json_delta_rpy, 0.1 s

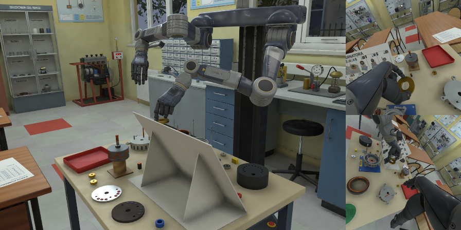R 382 -351 1133, 0 0 -100, 82 57 0, 96, tips 15 -12 123, 21 106 124, 4 106 125, -13 107 122, -28 104 102. L 533 -103 1019, 2 -30 -95, -100 -6 -1, 25, tips 15 -20 124, 16 -76 126, 7 -45 63, -10 -43 56, -22 -42 51. Base. Camera 1386 669 1360, -74 -62 -28, -63 77 -3

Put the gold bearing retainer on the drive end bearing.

{"right": {"position": {"x": 0.0, "y": 0.4, "z": 0.1}}, "left": {"position": {"x": -13.4, "y": 17.0, "z": 8.2}, "rotation": {"roll": -0.1, "pitch": 0.2, "yaw": -2.6}, "grip": 0.11}}
